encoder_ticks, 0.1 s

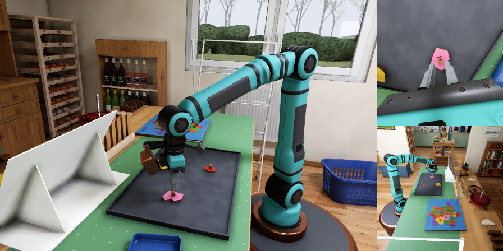R joints -41 2 110 0 68 16, 512 388 62, 0 0 -100, -42 91 0, 24. Camera 349 1089 527, 16 -93 -33, -98 -18 4
1584,2073,3299,2046,2820,2228,24

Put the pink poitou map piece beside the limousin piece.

1583,2075,3304,2045,2812,2228,24
